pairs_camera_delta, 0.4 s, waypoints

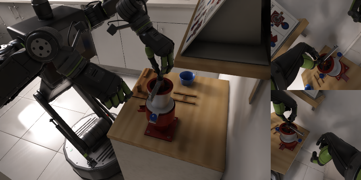R -56 27 518, 16 60 78, 93 18 -33, 14, tips 18 26 107, 17 68 108, 6 43 74, -10 40 66, -21 39 60. L 83 -63 617, 18 75 64, -73 -33 59, 4, tips 15 -37 124, 24 -57 126, 6 -57 125, -10 -40 66, -21 -40 60. Base. Camera 686, -10 -73 -68

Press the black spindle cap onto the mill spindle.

R: position x=-8 y=+5 z=-5 rotation rx=-0.1 ry=+0.0 rz=+0.0 grip=+1 thumb thumb_x=+0 thumb_y=-1 thumb_z=+0 index index_x=+0 index_y=+1 index_z=+0 middle middle_x=+0 middle_y=+0 middle_z=-1 ring ring_x=+0 ring_y=+0 ring_z=+0 little little_x=+1 little_y=+0 little_z=+0 | L: position x=+1 y=-3 z=-2 rotation rx=+0.2 ry=+0.0 rz=-0.1 grip=+23 thumb thumb_x=+1 thumb_y=+17 thumb_z=+0 index index_x=+1 index_y=-16 index_z=+0 middle middle_x=+0 middle_y=-15 middle_z=+0 ring ring_x=+0 ring_y=+0 ring_z=+0 little little_x=+0 little_y=+0 little_z=+0 | base forward=+0 left=+0 turn_left=+0.0
